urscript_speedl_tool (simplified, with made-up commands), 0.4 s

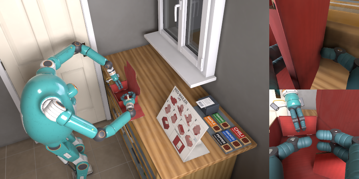R -161 1301 1526, -13 5 99, 98 -12 13, 7, tips 0 -12 129, 12 11 131, -12 12 131. L -234 1374 1679, 34 90 -27, -34 39 86, 24, tips 0 19 128, 12 -22 130, -12 -23 131. Base. Camera 1389, -5 64 77, 100 8 0

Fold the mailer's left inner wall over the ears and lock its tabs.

right: speedl(in_tool([0.000, 0.000, 0.000, 0.00, 0.00, 0.00]), a=5)
right: rq_move(240)
right: set_thumb([0.000, 0.000, 0.000])
right: set_index([0.000, 0.000, 0.000])
right: set_middle([0.000, 0.000, 0.000])
left: speedl(in_tool([0.003, 0.008, 0.002, -0.64, 0.33, 0.09]), a=5)
left: rq_move(199)
left: set_thumb([0.000, 0.000, 0.000])
left: set_index([0.000, 0.000, 0.000])
left: set_middle([0.000, -0.002, 0.000])
set_base([0.000, 0.000, 0.000])
